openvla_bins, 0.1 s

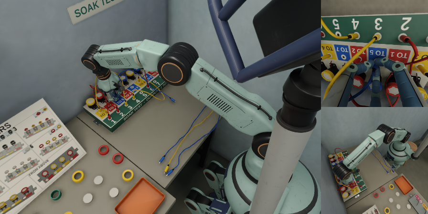R -211 -57 1004, 15 52 84, -91 40 -8, 5, tips 0 -8 146, 12 3 145, -6 9 145. Base. Camera 781, -3 -65 -76

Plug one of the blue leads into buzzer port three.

128 129 130 128 128 128 24 128 128 128 128 128 128 128 128 128 128 128 128
